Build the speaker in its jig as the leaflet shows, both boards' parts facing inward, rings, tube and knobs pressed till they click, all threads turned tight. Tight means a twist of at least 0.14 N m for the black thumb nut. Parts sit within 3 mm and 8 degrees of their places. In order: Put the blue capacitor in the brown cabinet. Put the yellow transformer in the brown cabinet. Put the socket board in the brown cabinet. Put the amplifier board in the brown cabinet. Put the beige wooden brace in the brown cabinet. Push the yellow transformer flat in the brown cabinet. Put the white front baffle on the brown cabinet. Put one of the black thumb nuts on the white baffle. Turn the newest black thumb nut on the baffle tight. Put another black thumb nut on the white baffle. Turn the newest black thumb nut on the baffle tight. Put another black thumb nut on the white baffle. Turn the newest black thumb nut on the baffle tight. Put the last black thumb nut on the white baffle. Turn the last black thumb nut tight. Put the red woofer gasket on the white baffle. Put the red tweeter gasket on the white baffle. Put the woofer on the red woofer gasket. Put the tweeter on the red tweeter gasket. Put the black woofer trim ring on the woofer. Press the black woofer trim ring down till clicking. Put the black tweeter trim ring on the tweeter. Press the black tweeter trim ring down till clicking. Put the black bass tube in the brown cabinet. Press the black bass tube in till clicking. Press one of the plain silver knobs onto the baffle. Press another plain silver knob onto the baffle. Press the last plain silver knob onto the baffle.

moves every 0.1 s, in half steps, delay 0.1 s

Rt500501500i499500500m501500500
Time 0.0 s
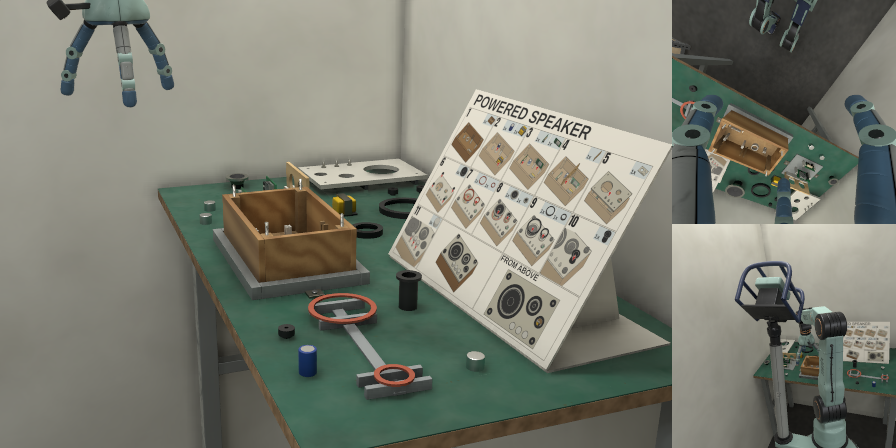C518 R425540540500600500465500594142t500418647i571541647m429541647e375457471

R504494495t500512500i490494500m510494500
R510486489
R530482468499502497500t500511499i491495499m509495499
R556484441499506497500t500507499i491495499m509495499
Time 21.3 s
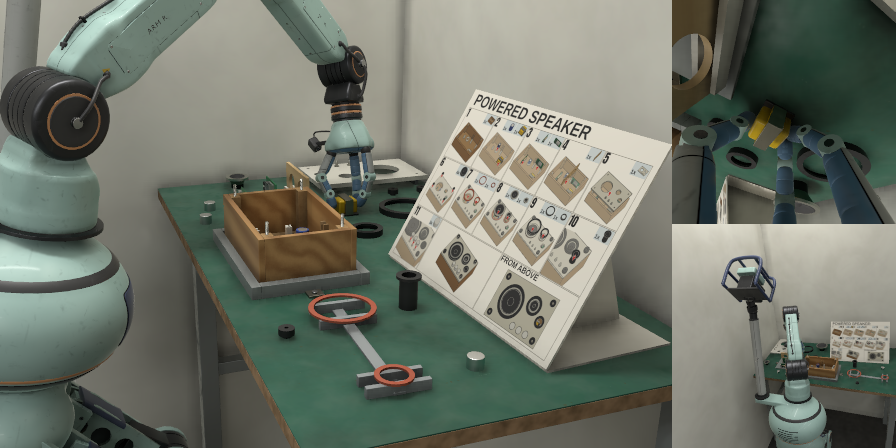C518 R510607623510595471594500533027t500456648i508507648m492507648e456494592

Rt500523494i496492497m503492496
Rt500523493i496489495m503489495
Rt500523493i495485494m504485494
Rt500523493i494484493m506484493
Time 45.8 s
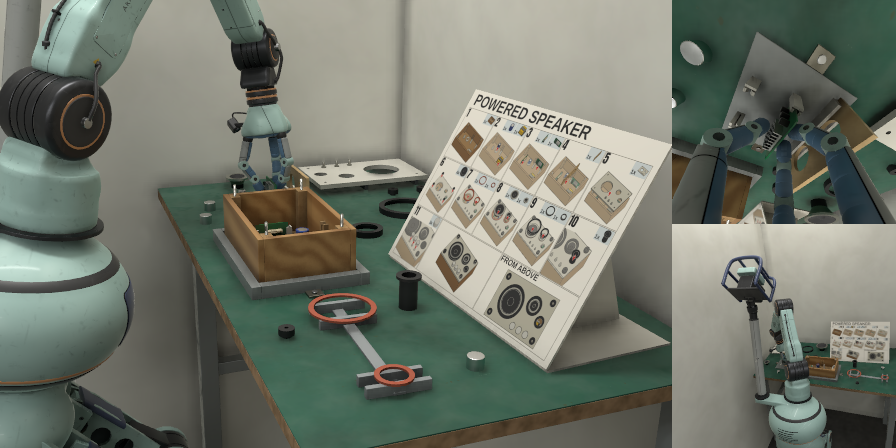C518 R471600630513598486594493535018t500474649i510506647m489506647e436475585

Rt500511499
Rt500512497i498499499
Rt500514495m502499499
Rt500514495i498498498m503498498
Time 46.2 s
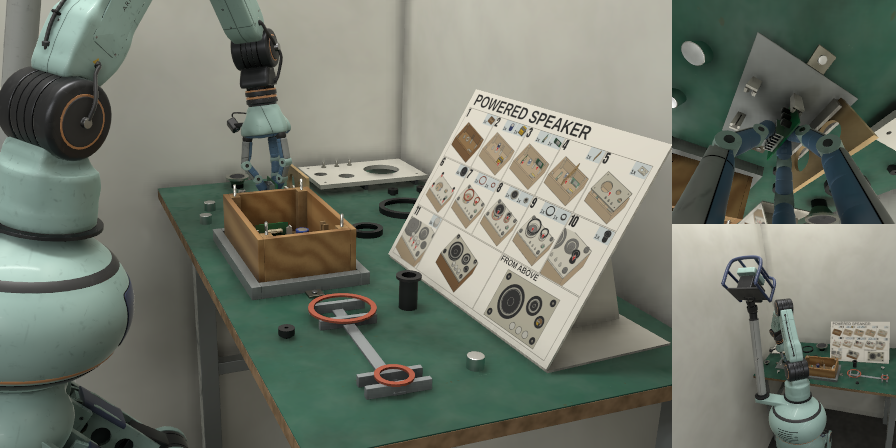C518 R471600630513598486594493535010t500480650i508505648m492505647e436475585

Ri498496497m504496497
Ri498495497m504495497
Ri497493496m504493496
Ri496492497m504492496
hold
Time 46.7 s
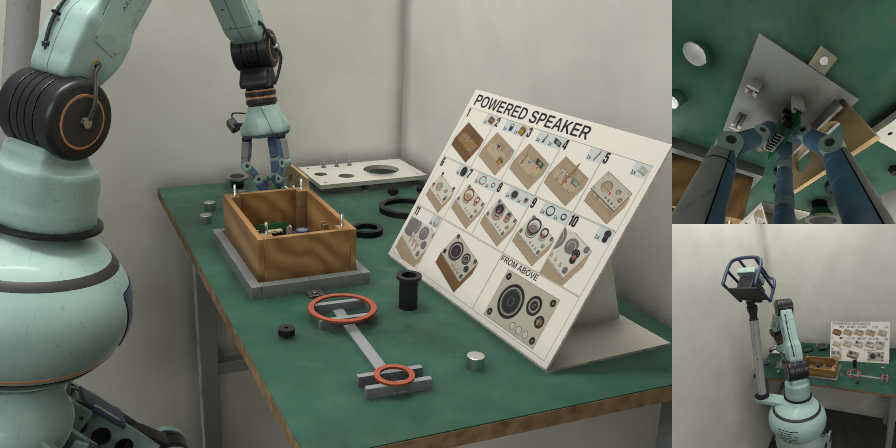C518 R470600629512598486594493534008t500481650i508505646m493505646e436475586

R504496501501502498500
R504484501
R504464501500500500500
R502430501
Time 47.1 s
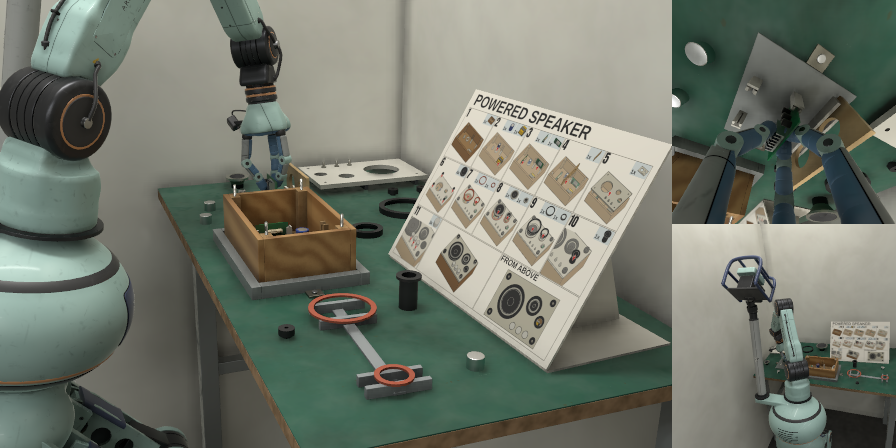C518 R471598629513598486594493534008t500481650i507504647m493504646e436475585

R501404496
R492410468i499500500m500499500
R486428434499500502500
R488450401499500504500i499499500m501498501
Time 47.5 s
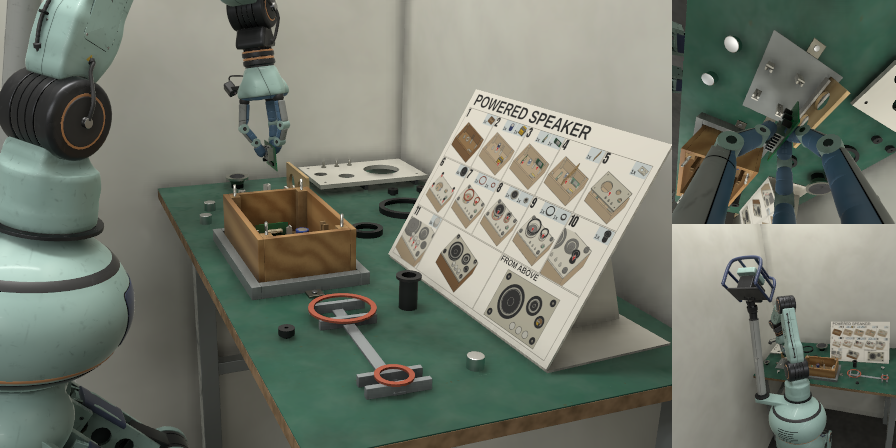C518 R469578622512598486594493534009t500483649i507507647m492507647e428465570

R495470381i499495498m502495499
R506484372497500503500i499491497m503491498
R515490368497500503500i498489496m504488496
R524496373496500505500
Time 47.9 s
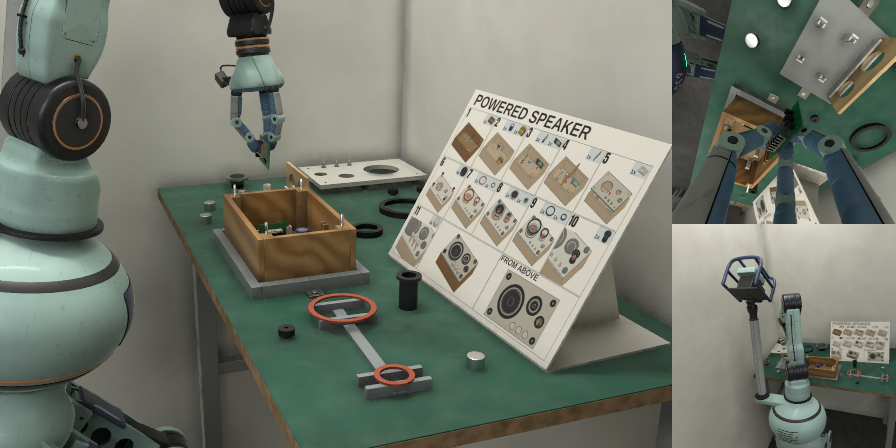C518 R469574599510598486594495534008t500484649i507507647m493507648e421460556

R535500375
R544506378497502503500
R550510379497502503500
R561518385495500503500
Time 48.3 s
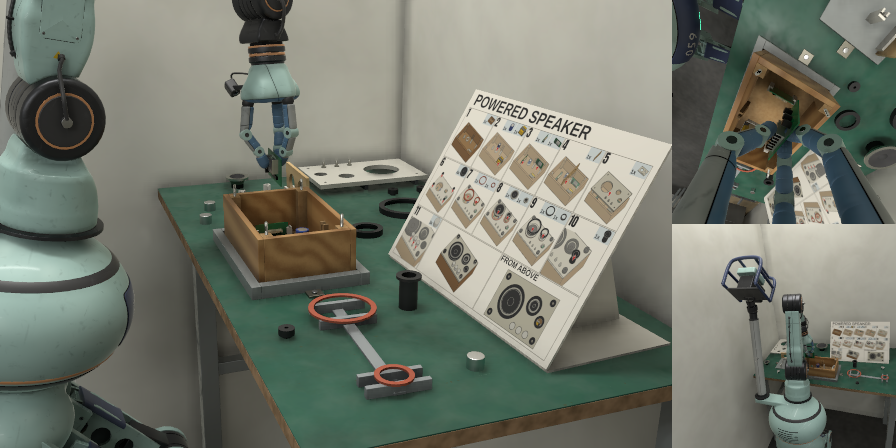C518 R478575569507599486594499534008t500482650i508505647m493505648e414458548

R566528393495500503500
R566544412
R559558435
R537554464
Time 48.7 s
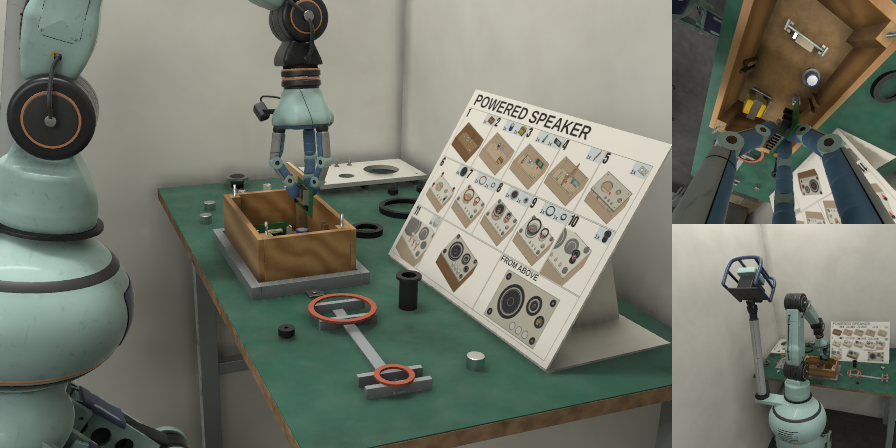C518 R492584550505599484594501533007t500482650i508504647m493505648e427461551

R515538486498500499500
R503520497
R501508498498500499500
hold
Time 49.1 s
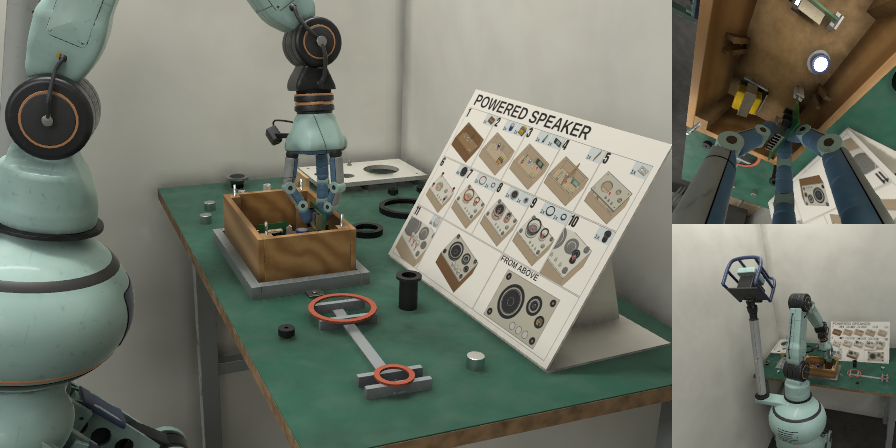C518 R494589548505598483594501533007t500482650i508504647m493505648e433463551

R500502500
hold
hold
hold
R501502498504502499500
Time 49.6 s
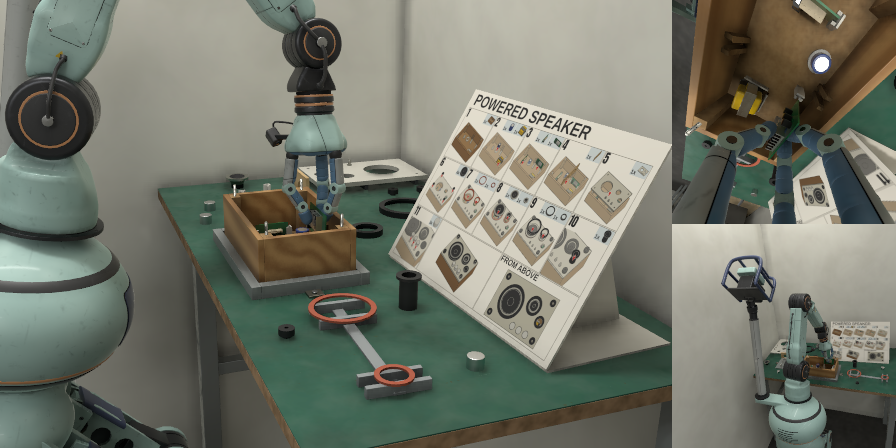C518 R494589548505598483594501533007t500482650i508504647m493505648e433463551

R501504496511504499500
R503506497511504499500
R503508499
R500510500
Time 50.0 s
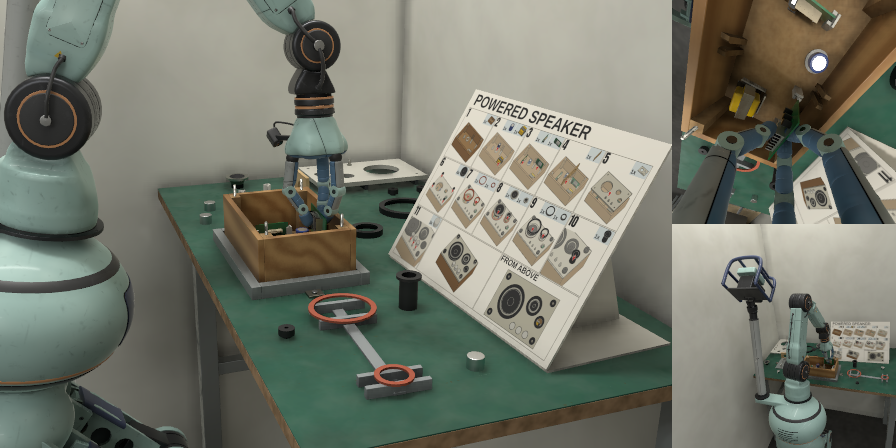C518 R494590547505599489595499531007t500482650i508504647m493505648e434463551

R500512500
R501510498
R501506498498500499500
R500506500492500498500
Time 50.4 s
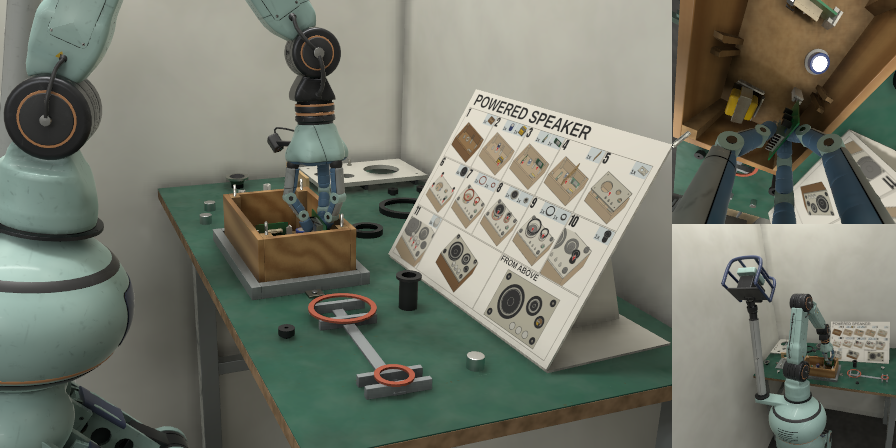C518 R494593547505599489595499531007t500482650i508504647m493505648e435464551

R498508506487502496500
R498508508486500491500
R499510504494500487500
R498510499501500484500
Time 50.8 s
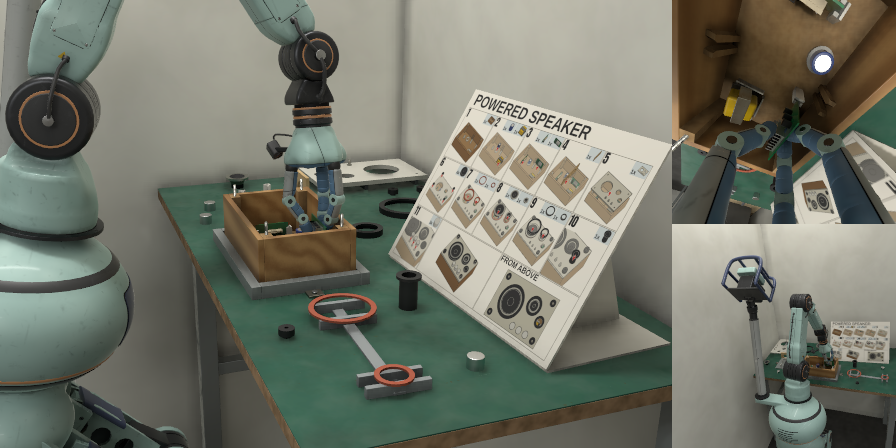C518 R494594548508598481595498531008t500482650i508504647m493505648e436464552

R498510499506500483500i499499500m500499499
R497510501505500485500i498499500m498500499
R499512502503500490500i497499500m496500500
R500512500i496496498m496496499
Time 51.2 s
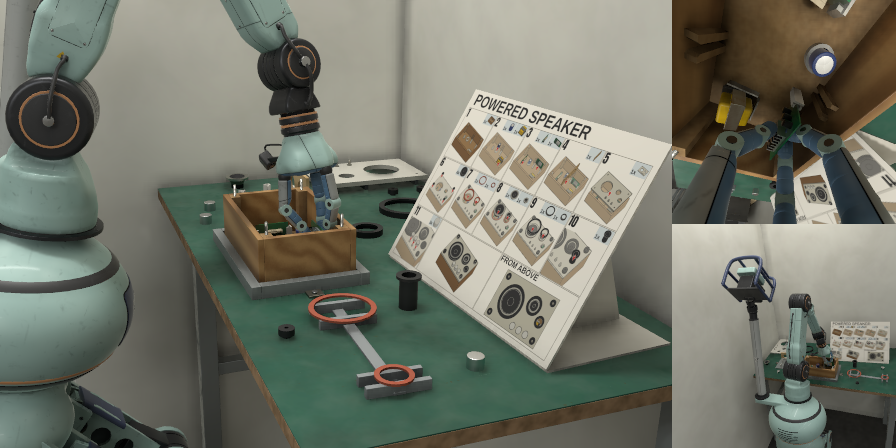C518 R493597548520597483594486531009t500483649i508507648m492507648e434464552

R502512501i496493497m498492498
R504512501i496490496m501490497
R504512501
R502510501
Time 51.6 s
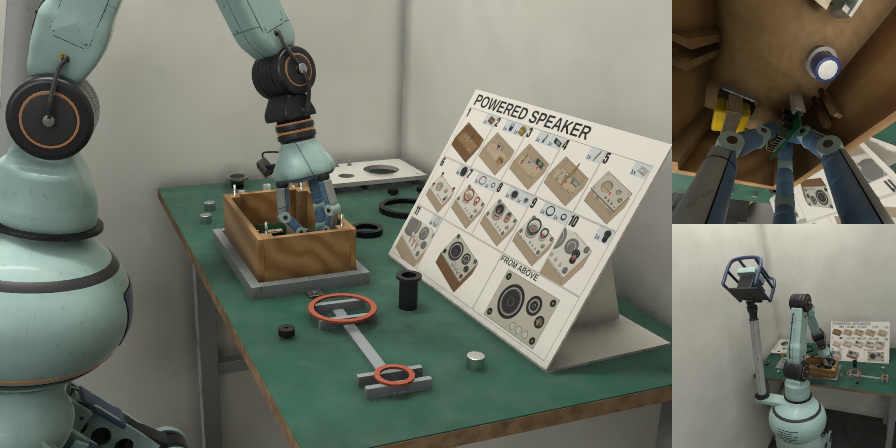C518 R493599548521596484594485531009t500483649i507505647m491506647e436464552

Ri500498499m503497499
R500500500i501497498m504495499
R502500501i502496498
Ri501494498m503492499
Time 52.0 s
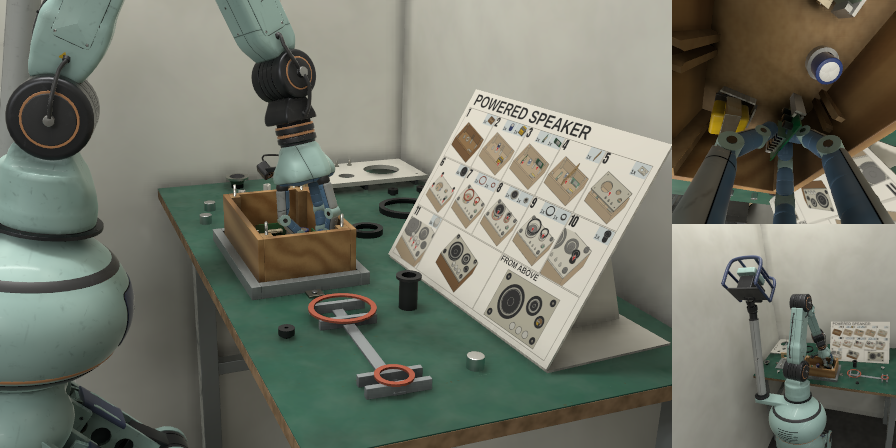C518 R493600548521596483594485531009t500483649i508506647m492507648e436465552

Ri500492497m504490497
Ri499490498m504488496
hold
Rt500496499i502502500m498502500
Rt500494499i504504500m497503501
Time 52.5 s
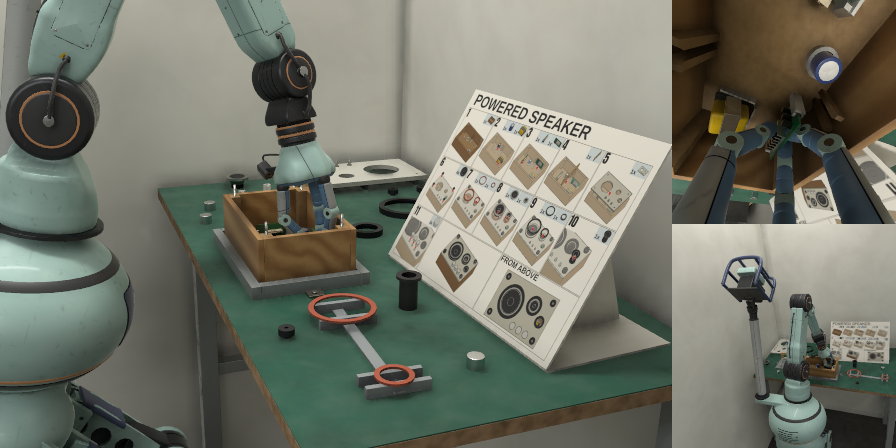C518 R494600548521596483594485531009t500481649i508505647m493505648e436465552

Rt500494498m496505500
R501500498t500494498
R501500498t500493499i501500500m499500500
Rt500493500i499499500m500498500
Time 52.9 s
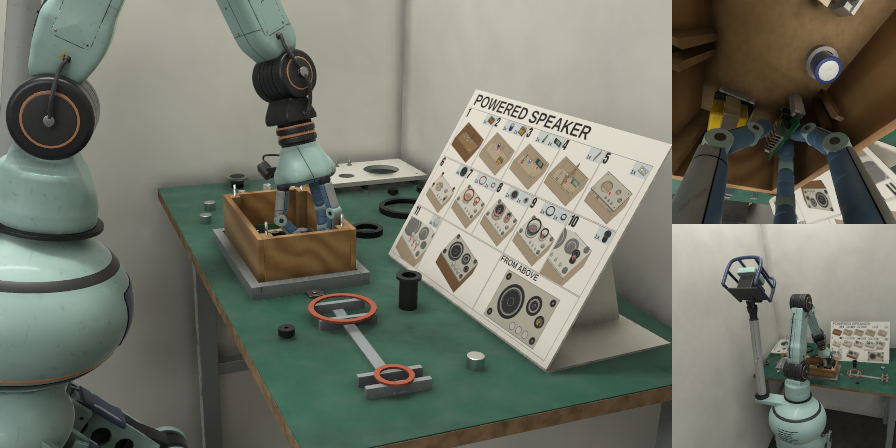C518 R494600548521596484594485531020t500474647i512508647m489509648e436465552

Rt500496501i498497500
Ri497497499
Rt500501500i499499499m500499499
Rt500503499i501500500
Rt500503499i502501500m499500499
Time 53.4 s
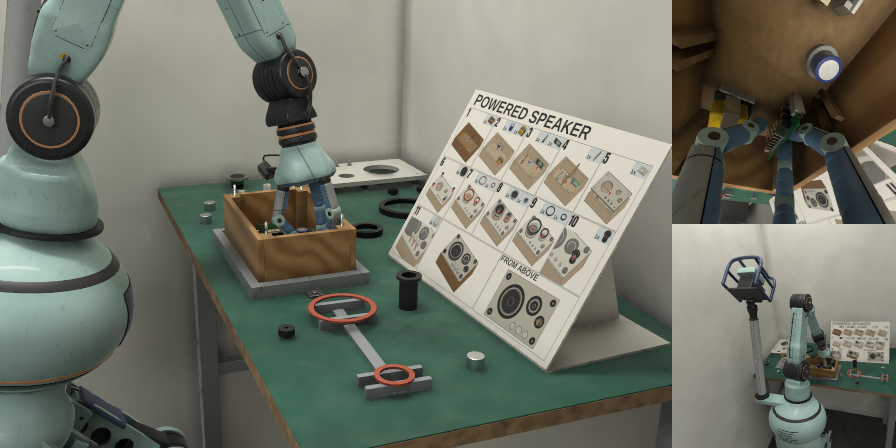C518 R494600548521596484594485531019t500471647i511506646m490507647e436465552

Rt500503499
hold
R500498500t500502499i511507500m489506499
R500486500t500501500m488506500
R500470500i510506501m490505500
R499444502502500501500i509505501m493503500
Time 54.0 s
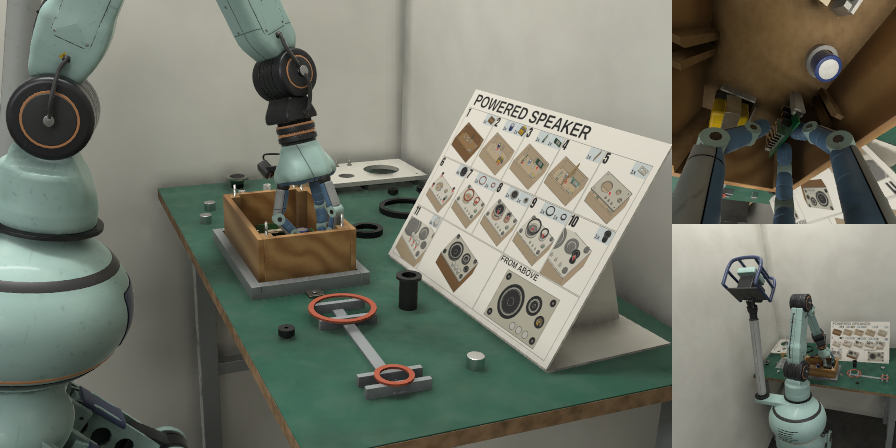C518 R494598548521596484594485531026t500474646i515509645m484510646e435464552

R501422509i506504501m494502501
R496424537503500503500i505503500m498501500
R492442571503500505500i500501500
R489462597504498508500i498499500
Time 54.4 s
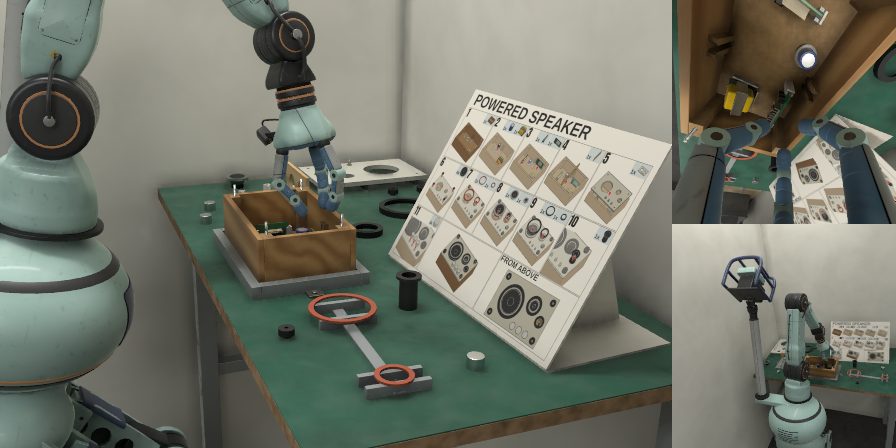C518 R493583553520597485594485531038t500474647i525514647m477513647e421459550

R486478613506498508500
R484488619507498511500
R484492621509498511500
R485496623509498511500
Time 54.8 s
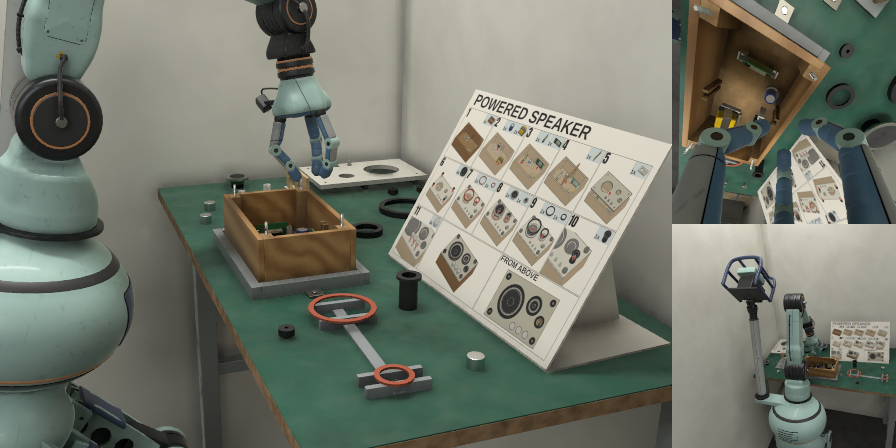C518 R490578578514598489594490531037t500474647i523513647m477513647e424460554

R485500623509498511500
R486502622510498509500
R484504621510498509500
R483508623510498509500
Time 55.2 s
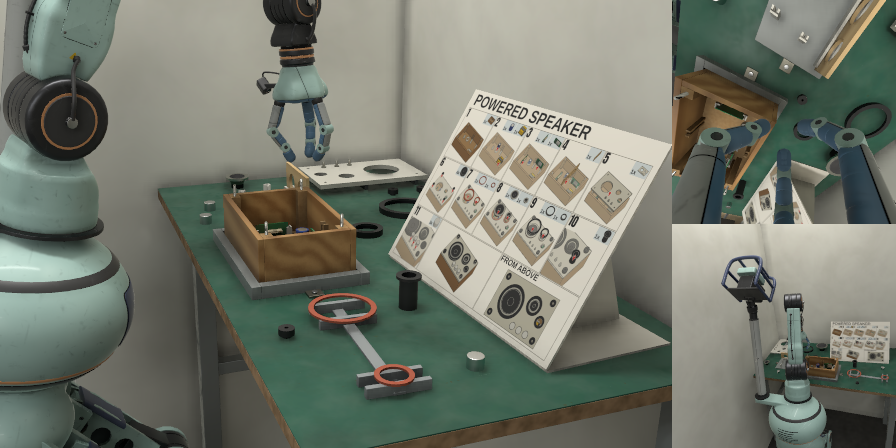C518 R487578601508599493595495532036t500474647i523513647m477513647e429463560

R484514619508498509500
R486524607506498508500
R488532589506498506500
R493532554
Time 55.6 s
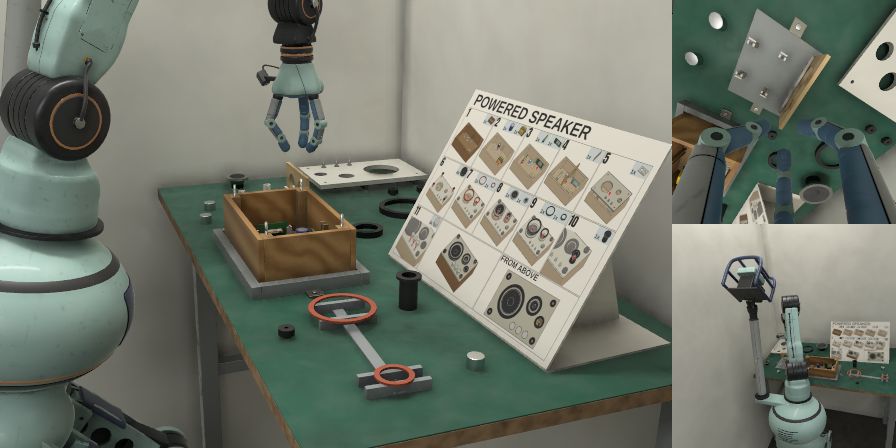C518 R483581628501600498594500533036t500474647i523513647m477513647e437471575

R497526522504500501500
R499516508
R501508503
hold
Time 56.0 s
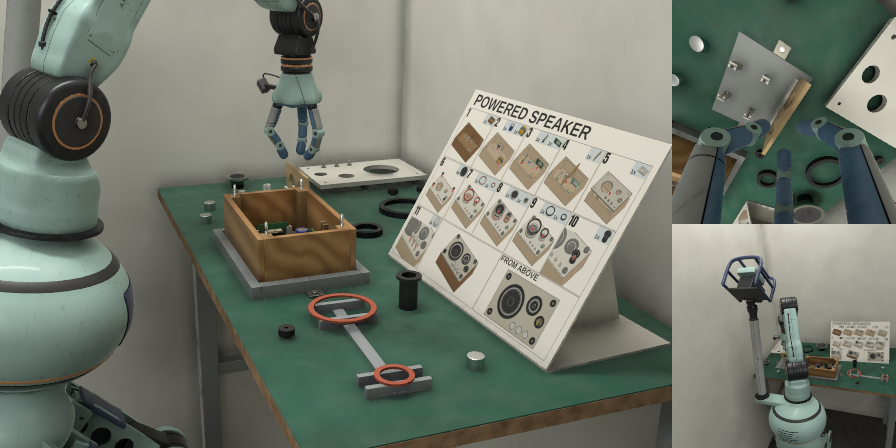C518 R482586634500600500594500534036t500474647i523513647m477513647e439473578

hold
hold
R500510500
R502522501
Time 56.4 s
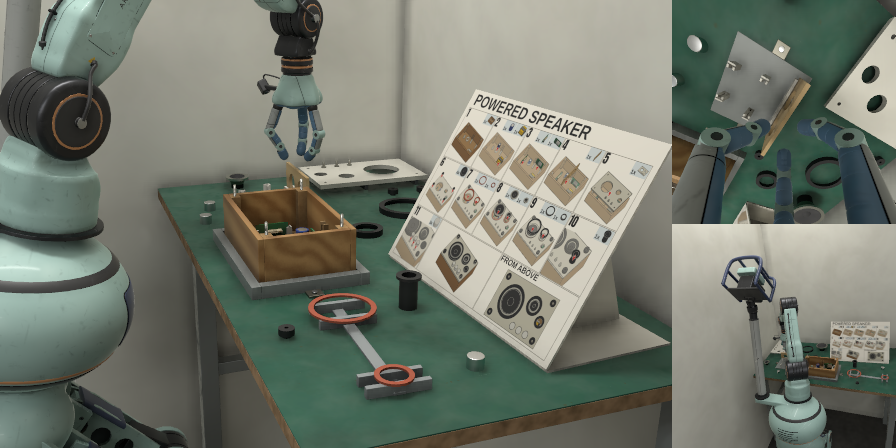C518 R483587633500600500594500534036t500474647i523513647m477513647e439473578

R503538499
R501548498
R500540500
R500526500
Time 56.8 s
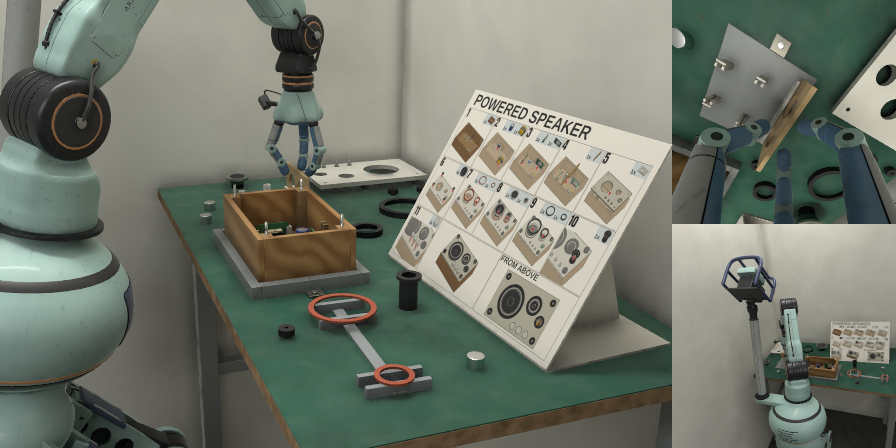C518 R483595633500600500594500534036t500474647i523513647m477513647e441476581

R500514500
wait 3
R500500500
hold
hold
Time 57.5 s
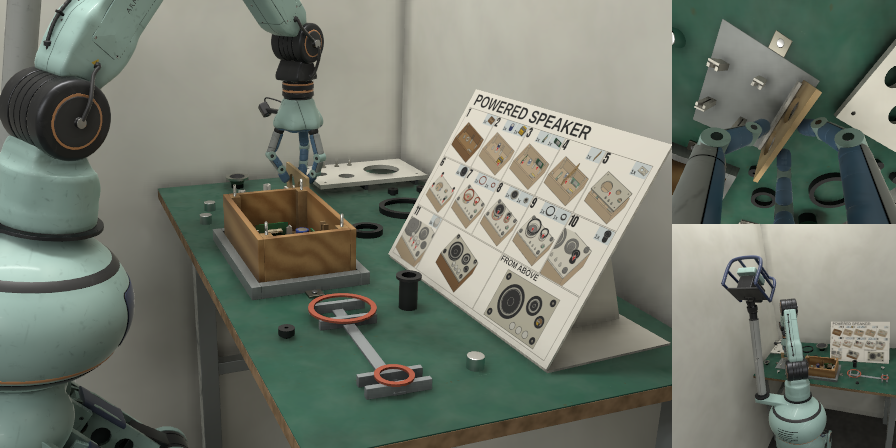C518 R483597633500600500594500534036t500474647i523513647m477513647e443477582

Rt500505501i496498501m504498501
Rt500506501
Rt500506500i496497500m504498500
Rt500508499i496498499m504497499
Rt500509498i497498499
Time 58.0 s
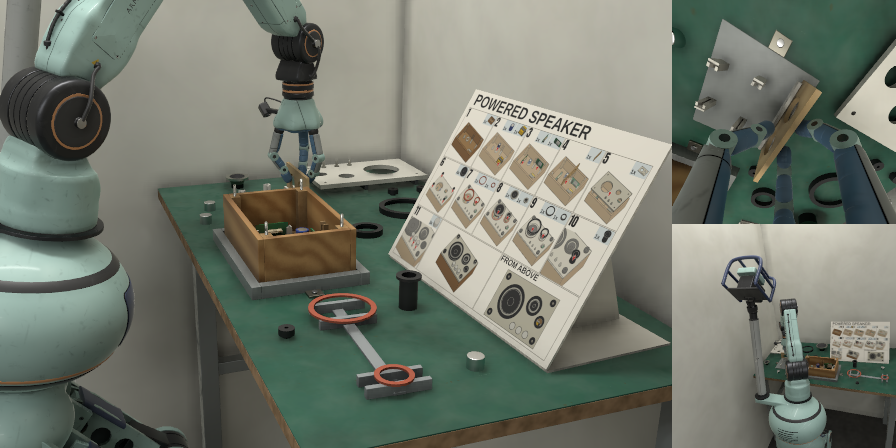C518 R483597633500600500594500534027t500480647i519511647m481511647e443477582

Rt500508498
Rt500509498
Rt500509497
Rt500508497
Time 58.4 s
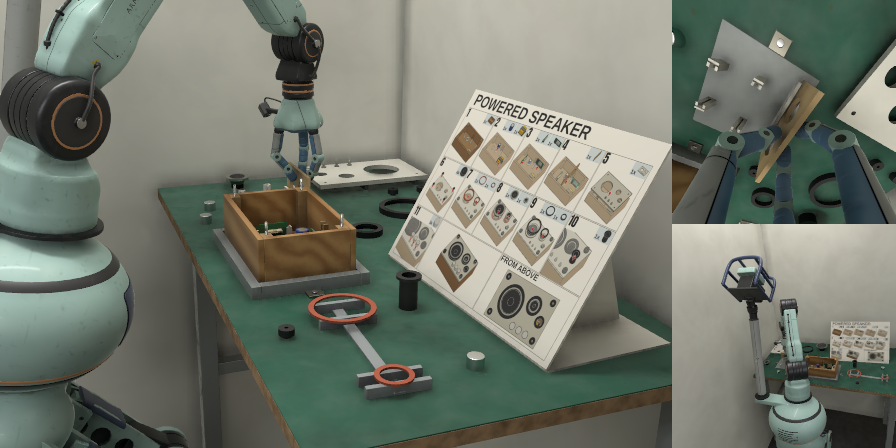C518 R483597633500600500594500534016t500491645i517510647m483510647e443477582

Rt500508497
Rt500507498i500498500m501498500
Ri500497499m502497500
Ri500495499m502496500
Ri500494499m502494500
R500498500i500493499m502493499
R500486500
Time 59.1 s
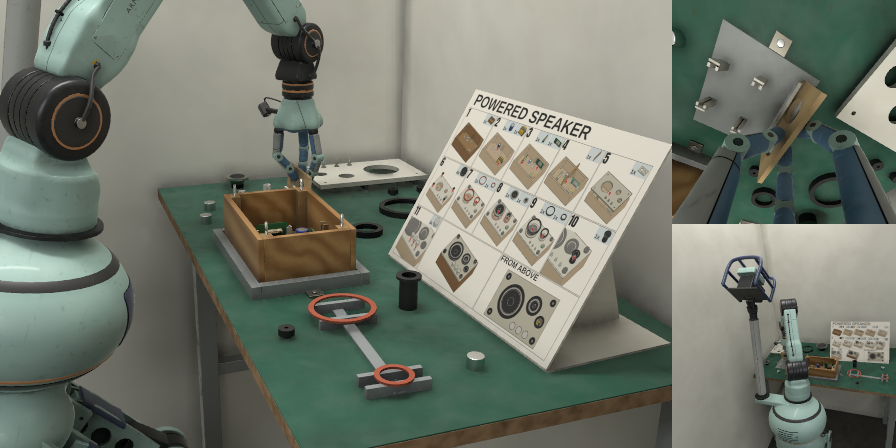C518 R483597633500600500594500534015t500493646i517511647m484510648e443477582

R500466500500498500500
R501432496500490500500
R499406489500480500500
R498402466499470502500
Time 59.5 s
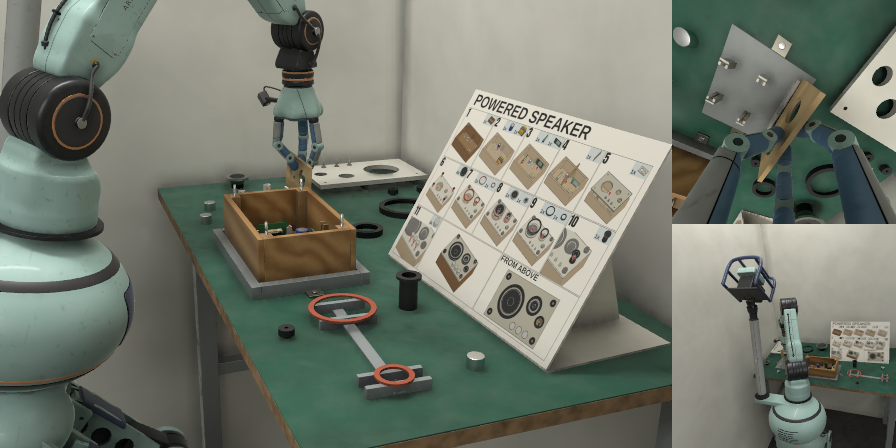C518 R483586633500600501592499539015t500492646i517509647m484510648e438471576

R500410443499462502500
R501432420500458500500
R497454405498454499500
R497474398497454501500
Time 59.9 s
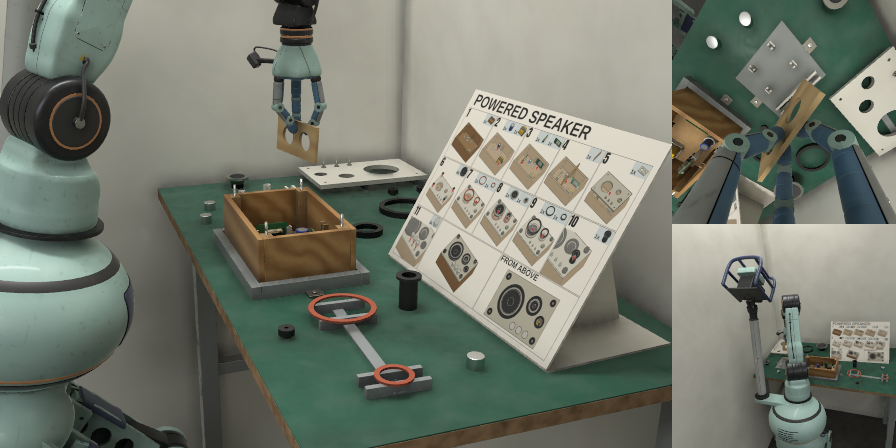C518 R483569619500600501577499563015t500492646i517509647m484510648e428463562

R498484396497452501500
R499490394497450501500
R499494394498450499500
R499498392498452499500
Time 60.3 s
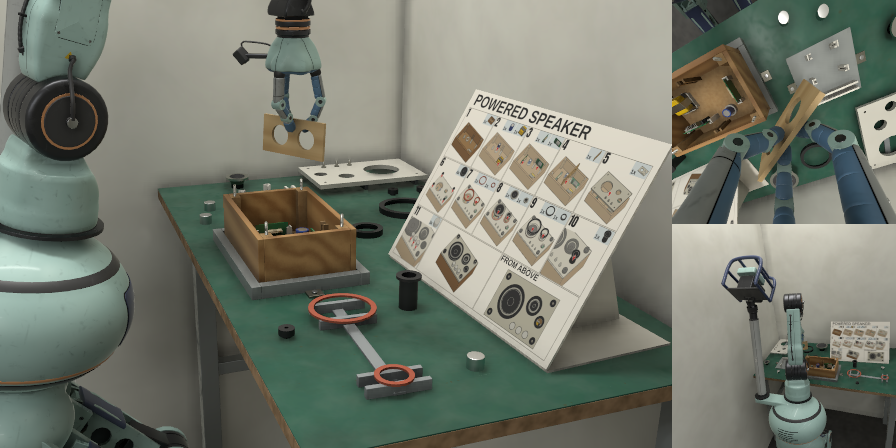C518 R482566599500600501553500585015t500492646i517509647m484510648e422460554

R499502394497452501500
R499506392497454501500
R500512391498456499500
R497522398498462499500
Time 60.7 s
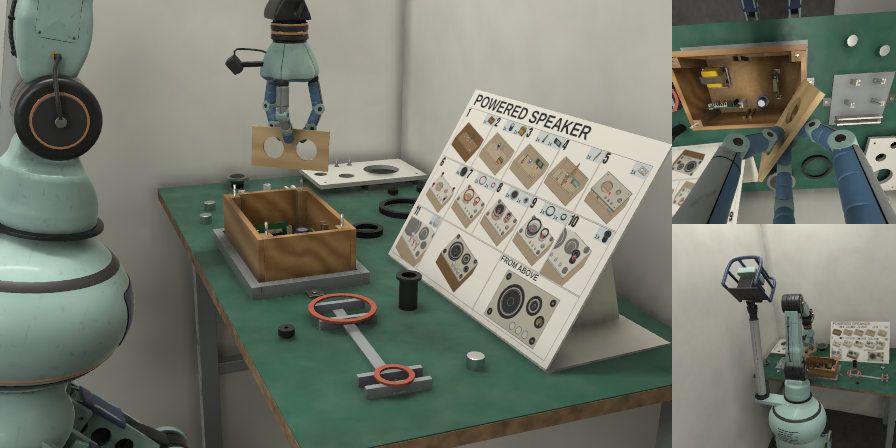C518 R482566573499600501516499599015t500492646i517509647m484510648e412457548

R497530413498470499500
R501532446497480501500
R502528475497488501500
R501518492
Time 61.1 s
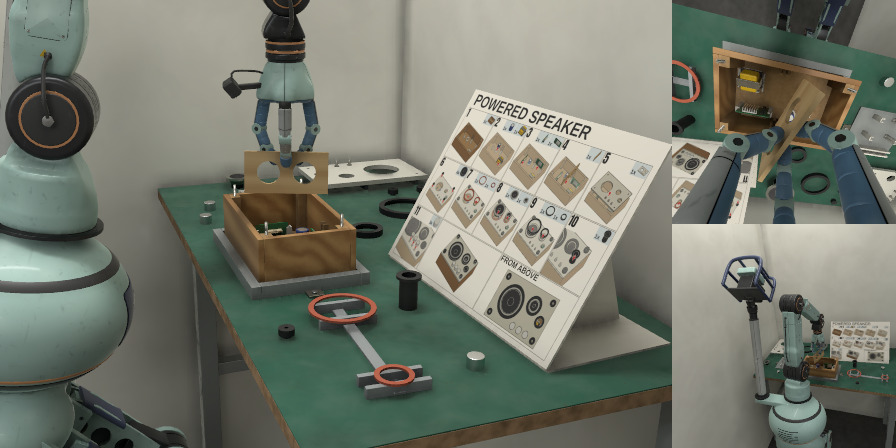C518 R481572558499600500496499600015t500492646i517509647m484510648e413457548

hold
R501502498498500499500
R500502500
hold
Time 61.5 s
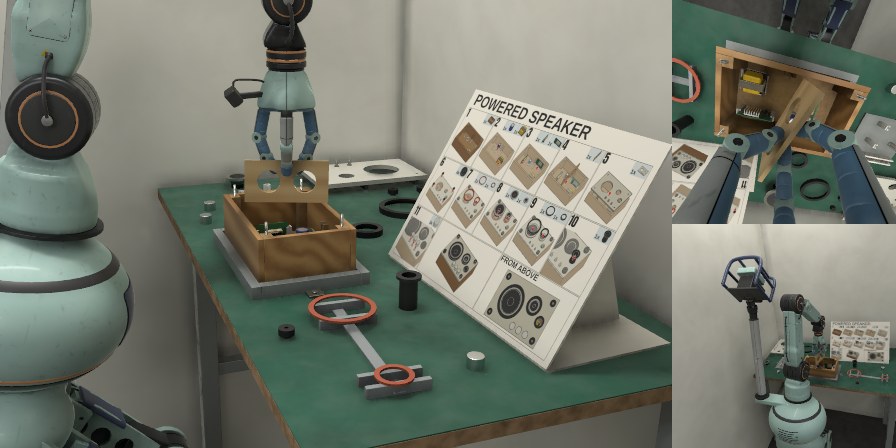C518 R481573557499600500494500600015t500492646i517509647m484510648e414457548

hold
hold
R499508496509500499500
R499516491514502496500
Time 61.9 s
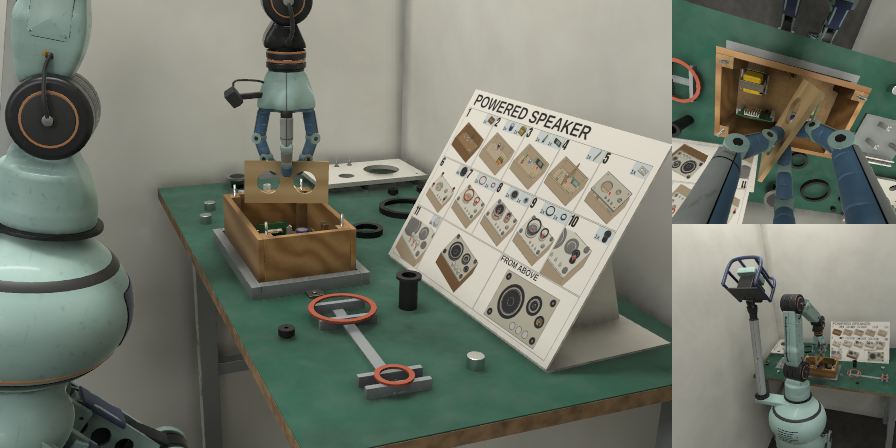C518 R481574557499600502494498600015t500492646i517509647m484510648e414458548

R501526492509498497500
R499532496504490499500
R500532500502476501500
R500526500500466500500
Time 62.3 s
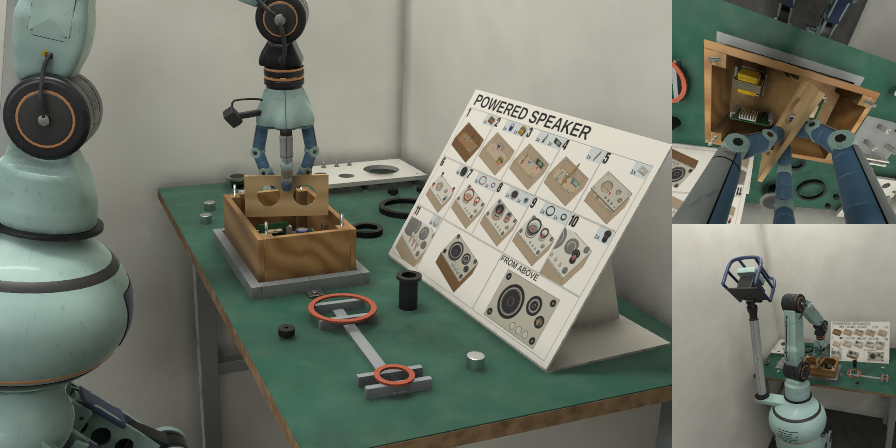C518 R481580556500600507489493599015t500492646i517509647m484510648e416458549

R500516500498468499500
R500508500498476499500
R500504500500488500500
R500502500
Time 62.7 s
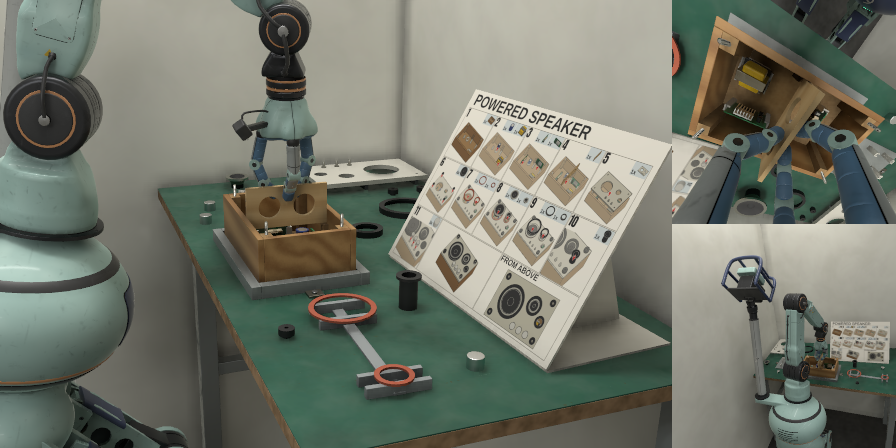C518 R481583556499600506468494595015t500492646i517509647m484510648e421459549

hold
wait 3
R500502500
R500506500
R500510500
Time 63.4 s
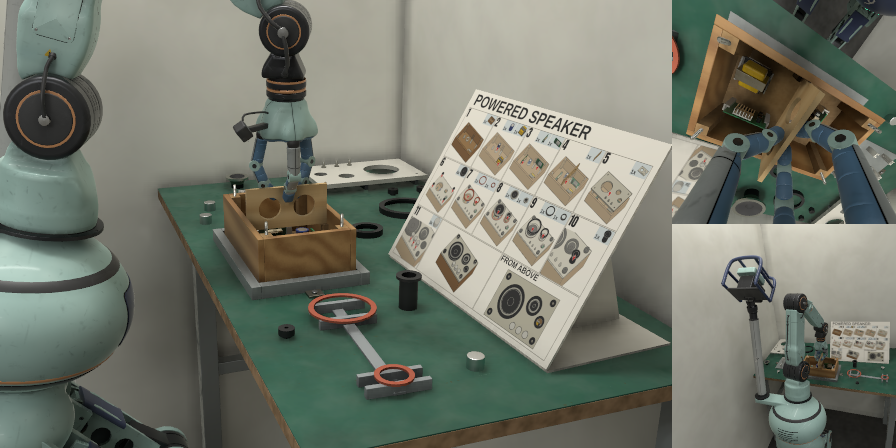C518 R481584556499600506468494595015t500492646i517509647m484510648e421459549

R500512500
R500512500
R500512500
R500510500
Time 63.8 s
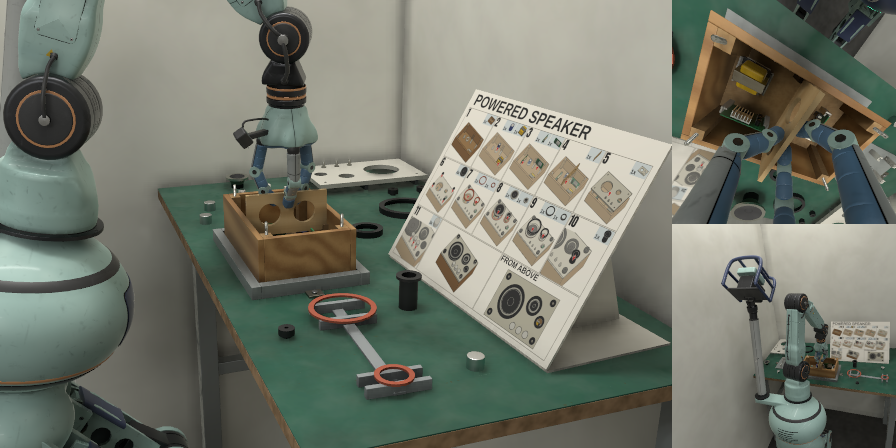C518 R481586556499600506469494595015t500492646i517509647m484510648e423460549

R500510500
R500512500
R500512500
R500512500
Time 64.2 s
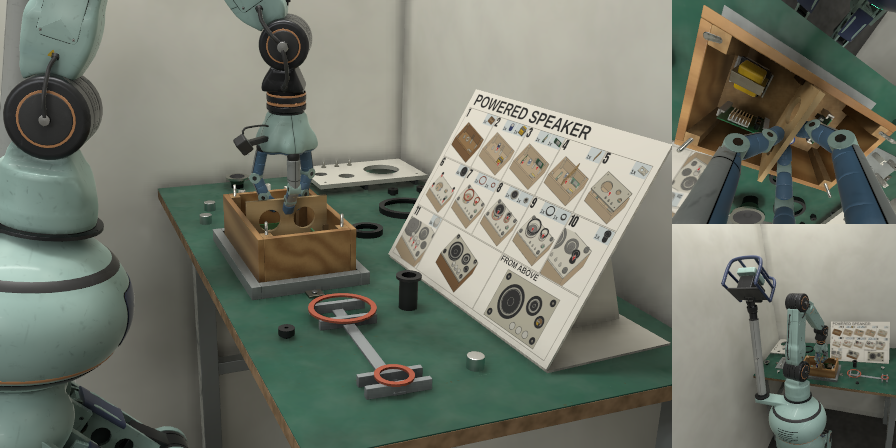C518 R481589556499600506468494595015t500492646i517509647m484510648e425460549

R500510500
R500510500
R500510500
R500512500
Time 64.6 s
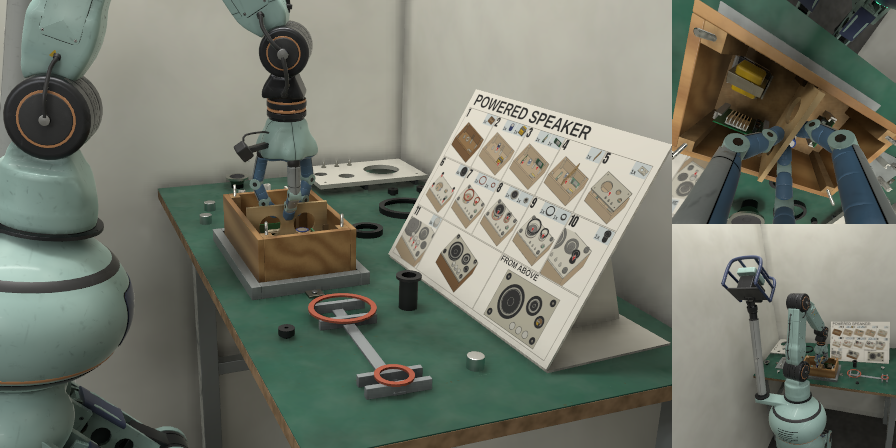C518 R481591556499600506468494595015t500492646i517509647m484510648e427461550

R500512500
R500512500
R500510500
R500510500
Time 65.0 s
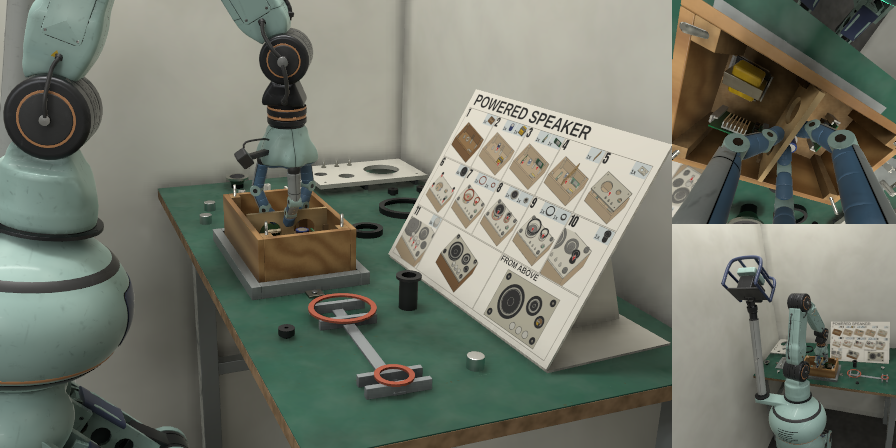C518 R481594556499600506469494595015t500492646i517509647m484510648e429462550

R500512500
R500512500
R500510500
R500506500
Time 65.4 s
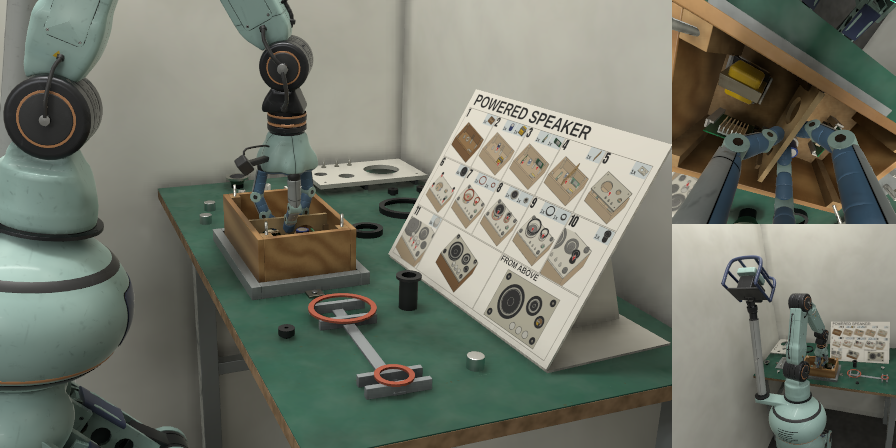C518 R481596556499600506468494595015t500492646i517509647m484510648e432462550

R500504500
Ri499500499m498501499
R500500500m496501499
Ri498500499
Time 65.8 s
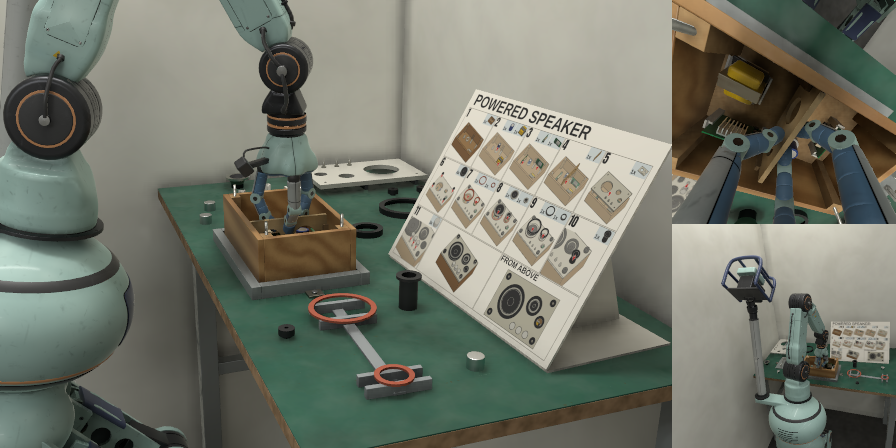C518 R481596556499600506468494595016t500493646i517511647m483511647e432463550

Rm496498499
Ri498496499m499496499
Ri499494499m502493498
hold
Rt500495500i504502500m496503500
Ri503503499m497503499
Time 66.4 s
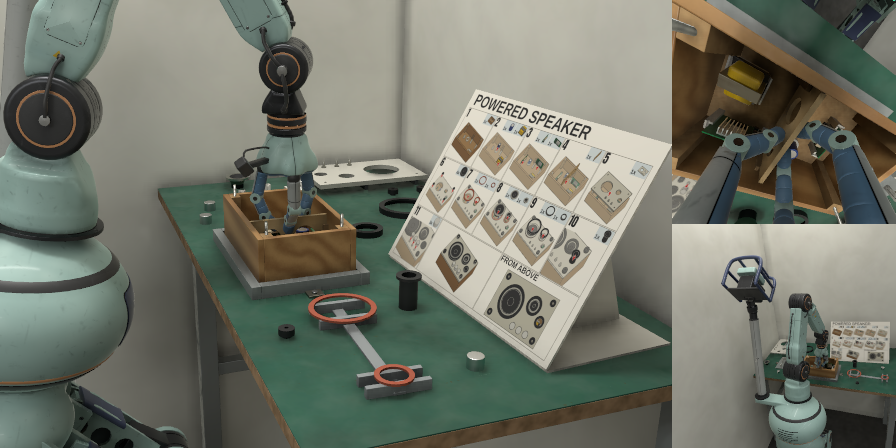C518 R481596556499600506468494595016t500493646i517510647m481511646e432463550

hold
Rt500495499i503503499m495503500
Rt500495499i505502501m497501501
Rt500494500
